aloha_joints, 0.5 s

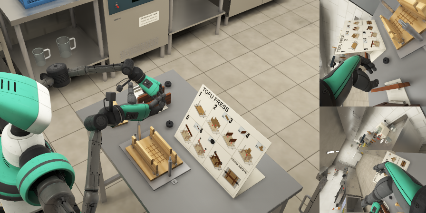R joints 19 101 46 124 -95 64 -37, 444 -255 546, 74 67 -4, 64 -72 -26, 96, tips 15 -12 123, 21 106 124, 4 106 125, -13 107 122, -28 104 102. L joints 93 27 -73 69 85 -56 -45, 688 58 132, 41 9 -91, -26 97 -2, 25, tips 15 -27 124, 24 -67 125, 6 -67 126, -10 -40 66, -22 -39 60. Torso joints 216. Base. Camera -52 -1056 1409, 40 59 -70, 83 -56 1
[1.615, 0.476, -1.279, 1.203, 1.483, -0.983, -0.778, 0.26, 0.015, -0.027, 0.124, 0.024, -0.067, 0.125, 0.006, -0.067, 0.126, -0.010, -0.040, 0.066, -0.022, -0.039, 0.060, 0.337, 1.767, 0.801, 2.162, -1.667, 1.126, -0.641, 1.00, 0.015, -0.012, 0.123, 0.021, 0.106, 0.124, 0.004, 0.106, 0.125, -0.013, 0.107, 0.122, -0.028, 0.104, 0.102, 0.216, 0.000, 0.000, 0.000]

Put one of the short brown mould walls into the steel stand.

[1.530, 0.477, -1.184, 1.045, 1.627, -0.950, -1.338, 0.26, 0.015, -0.027, 0.124, 0.024, -0.067, 0.125, 0.006, -0.067, 0.126, -0.010, -0.040, 0.066, -0.021, -0.039, 0.059, 0.337, 1.766, 0.800, 2.162, -1.667, 1.126, -0.641, 1.00, 0.015, -0.012, 0.123, 0.021, 0.106, 0.124, 0.004, 0.106, 0.125, -0.013, 0.107, 0.122, -0.028, 0.104, 0.102, 0.216, 0.000, 0.000, 0.000]
